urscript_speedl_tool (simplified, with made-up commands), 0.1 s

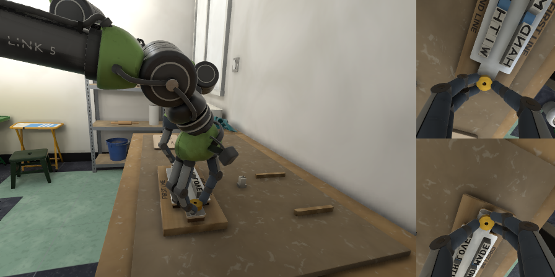R -7 217 345, 0 100 0, -73 0 -69, 18, tips 0 -18 145, 12 16 146, -12 17 146. L -71 217 566, 0 100 0, -84 0 -54, 18, tips 0 18 145, 12 -19 146, -12 -16 146. Base. Camera 1080, 2 27 96, 100 -7 0

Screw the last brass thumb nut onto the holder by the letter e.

right: speedl(in_tool([0.000, 0.000, 0.000, 0.00, 0.00, -0.04]), a=5)
right: rq_move(249)
right: set_thumb([0.000, -0.019, 0.010])
right: set_index([0.000, 0.016, 0.005])
right: set_middle([0.000, 0.014, 0.004])
left: speedl(in_tool([0.000, 0.000, 0.000, 0.00, 0.00, -0.04]), a=5)
left: rq_move(248)
left: set_thumb([0.000, 0.025, 0.005])
left: set_index([0.000, -0.024, 0.006])
left: set_middle([0.000, 0.000, 0.000])
set_base([0.000, 0.000, 0.00])
